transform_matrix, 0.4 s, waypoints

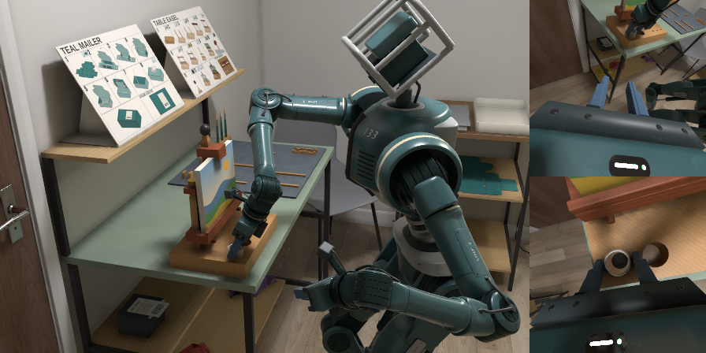R 459 -3 62, 41 -16 -90, -36 -93 1, 51. L 312 357 167, 44 -76 -48, -87 -50 -1, 32. Base. Camera 441 1317 835, -5 -92 -39, -100 6 -3
right matrix: 0.839 -0.358 0.410 0.459 -0.318 -0.934 -0.165 -0.003 0.441 0.008 -0.897 0.062; gripper: 0.051
left matrix: 0.236 -0.867 0.439 0.312 -0.422 -0.499 -0.757 0.357 0.875 -0.006 -0.484 0.167; gripper: 0.032
base: 0.000 0.000 0.000

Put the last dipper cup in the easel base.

right matrix: 0.839 -0.358 0.410 0.455 -0.318 -0.934 -0.165 -0.001 0.442 0.008 -0.897 0.072; gripper: 0.054
left matrix: 0.236 -0.867 0.439 0.312 -0.422 -0.498 -0.757 0.357 0.875 -0.006 -0.484 0.167
